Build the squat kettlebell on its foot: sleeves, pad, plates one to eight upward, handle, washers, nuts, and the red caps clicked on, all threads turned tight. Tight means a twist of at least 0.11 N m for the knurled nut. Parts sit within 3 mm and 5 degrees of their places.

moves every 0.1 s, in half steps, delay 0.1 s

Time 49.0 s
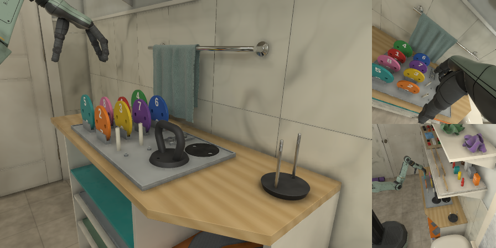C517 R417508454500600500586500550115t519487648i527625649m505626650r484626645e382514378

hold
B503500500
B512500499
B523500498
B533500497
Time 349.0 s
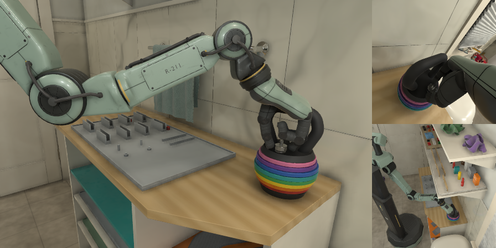C517 R556553386505598519596500474016t520532649i520581650m508553589r487548579e441524373

hold
R499498498
Rt500504500i500497500
R499500498501500502500t500505500i500495500
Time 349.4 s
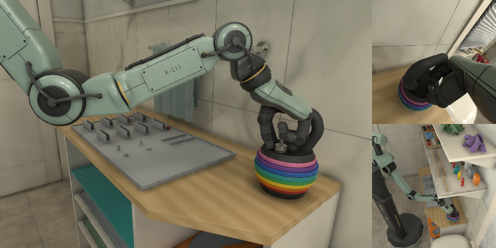C517 R556553386506598520597499474017t520531649i520581650m508553589r487548579e441524373

R497498500501508502500t500505500
R497498500500524500500t499500500i500498500
R497500500500534500500t500509498i501491498m500500499r500500499
R498500501500538500500t502518494i503482494m500500496r500500497
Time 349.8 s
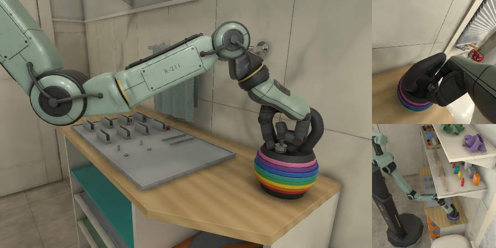C517 R556553386508598520593500463013t519534649i520578650m508553589r487548579e440524373

R498500501500538500500t503526492i504475491r500500496
R498498501500536500500t504524492m500500496
R496498501498536501500t505525492i504476492m500500496r500500497
R496498501498538501500m500500496r500500497
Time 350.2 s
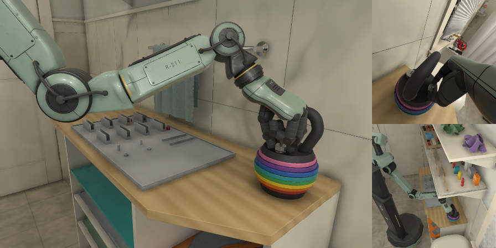C517 R556553386513598517578501438009t516537648i521576650m508553585r487548575e441524377

R497498503500538500500t507524492m500500496r500500497
R498498501500538500500i504476491m500500496r500501497
R498498501498538501500t509524492r500501497
R497498503498538501500t510524492m500500497r500501497
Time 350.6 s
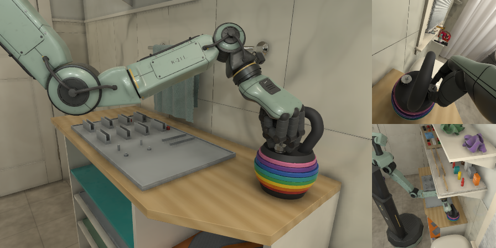C517 R556553386518598512554501416008t515537648i523576650m508553579r487549571e445520383

R498498501498528501500m500501497r500501497
R498498501498514501500
Rt512524492i502476491r500502498
hold
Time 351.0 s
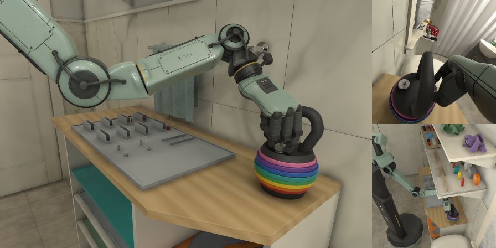C517 R556553386519598509542500409009t515537648i523576650m508554576r487551568e447518385

hold
hold
hold
hold
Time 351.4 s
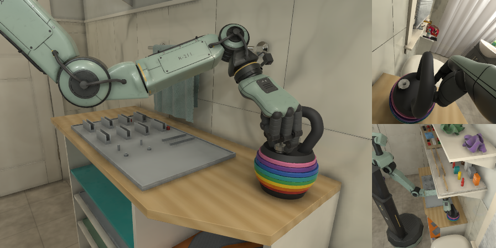C517 R556553386519598509543500410009t517537648i522576650m508554576r487552567e447518385

R500498503t511525492i502477492
hold
hold
hold
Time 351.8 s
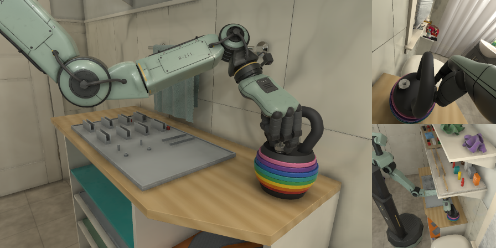C517 R556553387519598509543500410009t519537648i521576650m508554576r487552567e447518385

Rt505513497i502488497
Rt499500500i500499500
Rt499499500i500501500
hold
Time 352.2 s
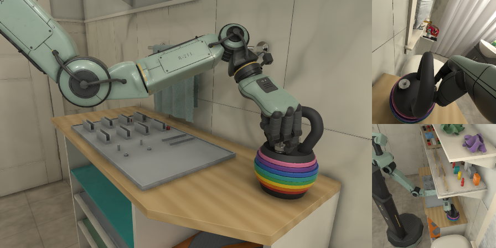C517 R556552387519598509543500410012t518535649i520579651m508554576r487552567e447518385

Rt501499500
Ri500500499
Rt500496499i499502499
Rt500497500
Ri500502500
Rm500499504r500499503
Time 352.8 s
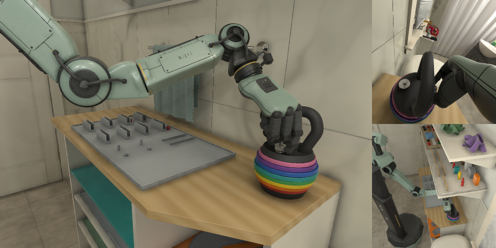C517 R556553387519598509542500409016t518532648i520581650m508554576r487552567e447518385

R499500498500486500500i500500501m500500507r500497507
R500500497500464500500t501500500m500500507r500497508
R500500497502448499500i500499500m499501505r500498508
R502498496502444499500m499500503r500500506
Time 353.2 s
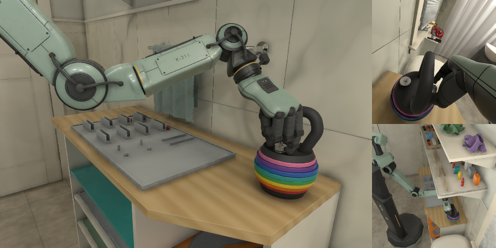C517 R556553387516598512558500419017t519532649i520582651m509554583r487549575e443521382

R503500497502444499500m500500503r500500504
R502500499502444499500
R502500499502444499500m500500503
R503500497502442499500
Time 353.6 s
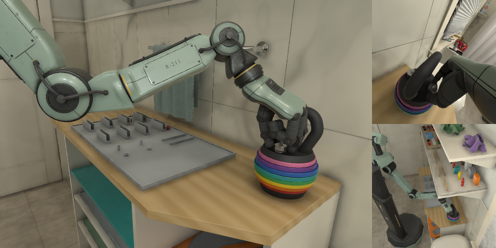C517 R556553387510598518587500451017t519532649i520581650m508553586r487548579e440524375

R503498497502456499500
R502498499502480499500m500499502
hold
hold
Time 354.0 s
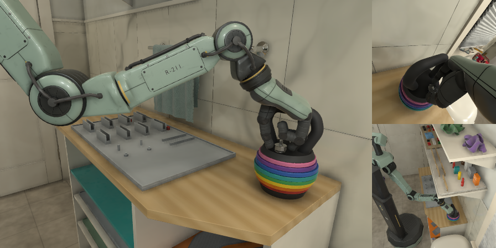C517 R556553387505598520597500475016t519532649i520581650m508553588r487548580e441524372

hold
hold
hold
R500500497
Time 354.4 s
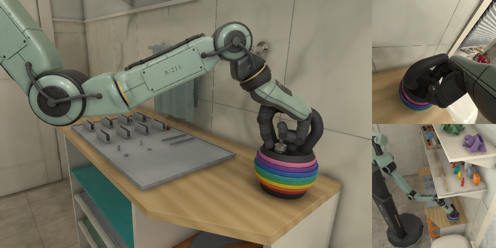C517 R556553387506598521597500474016t519532649i520581650m508552589r487548580e441524372

hold
R500500500
hold
hold
R500500500498500501500t500503500i500497500
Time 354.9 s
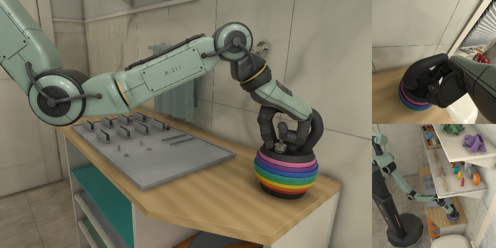C517 R556553386506598521597500474016t519532649i520581650m508552589r487548580e441524372

R498500501497504500500t500504500i500495500
R498500501497516500500t500504500
R497500500500530500500t500499500i500495500
R498500501500536500500t501505499i501495499
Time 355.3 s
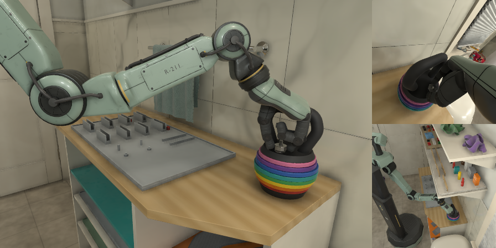C517 R556553386508598519593500463013t519534649i520578651m508552589r487548580e440524374

R498502501500538500500t502514496i502485495m500500497r500500497
R497500503500538500500t503524493i504477492m500500496r500500496
R496500501498538501500t503524492i504476491
R496500501498538501500t504521494i504479493m500500496r500500497
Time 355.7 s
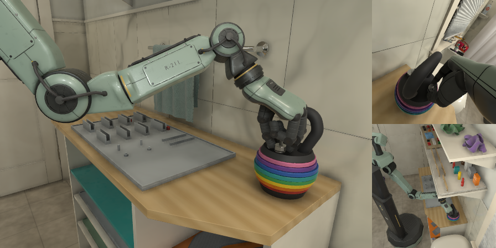C517 R556553387513598516578500437009t517536648i521576650m508552586r487549576e441523378

R496498501498538501500t505522493i503478492m500500496r500500497
R497498500498538501500t507522493i503477491m500500496r500500497
R497500503500536500500m500500496r500501497
R496500501500538500500t510522493i503477492m500500496r500501497
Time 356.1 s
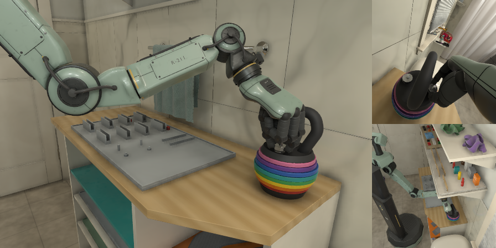C517 R556553387517598512557500418008t514537647i522576650m508553581r487549572e444520383

R496500501498536501500
R497500500498522501500t512522493m500501497r500501497
R497498500
hold
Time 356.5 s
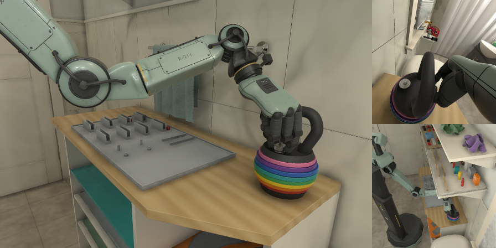C517 R556553387519598509543500410009t514537647i522576650m508553577r487550569e447518385

Rt512522493i502478492m500501499r500502498
R497500500500502500500
Rt509517495i502483494r500501499
Rt503506499i501494499r500499501
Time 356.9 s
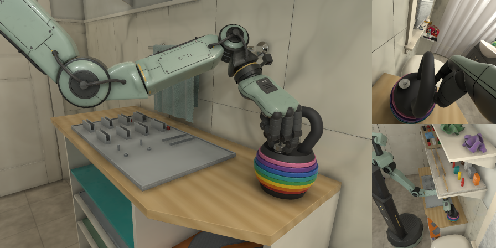C517 R556553387519598509543500410010t515536648i521576650m508554576r487552567e447518385

Rt499500500i501500500m500499501
Rt499500500i500501500r500499501
Rt500499500
Ri500501500
Rt501497500i500502500
Rt500497500
hold
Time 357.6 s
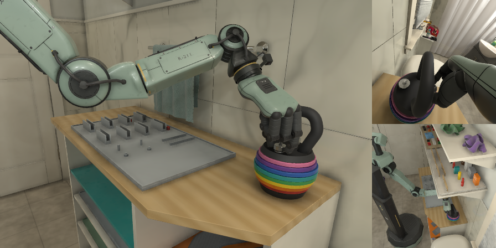C517 R555553387519598509542500409014t515533648i522580650m508553577r487551568e447518385

Rt501499500i499501500m500499503r500499503
R500498500500496500500t503500501m500500507r500499506
R502498499500476500500t504500501i499501500m500500507r500498508
R502500499500454500500m500500507r500499507
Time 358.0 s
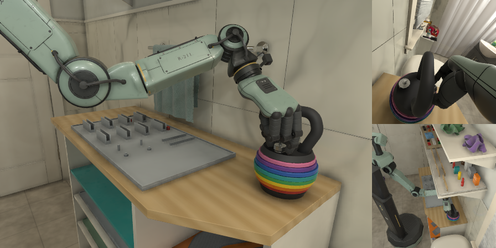C517 R555553387519598509544500410016t516532648i521581650m508553580r487550571e447518385

R500500497500446500500i499500500m500500503r500499505
R502500496500444500500m500500503r500500503
R503498497502442499500t501499500m500500503
R502498499502442499500r500500501
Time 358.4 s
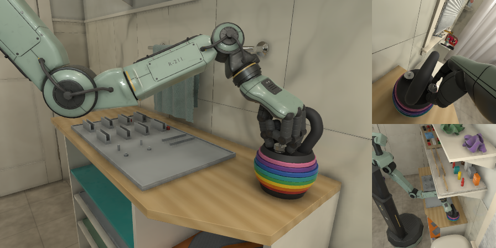C517 R556553387513598515574500433016t519532649i520581650m508553586r487548579e442523379

R502500499502444499500
R503500497502448499500
R503498497502468499500
hold
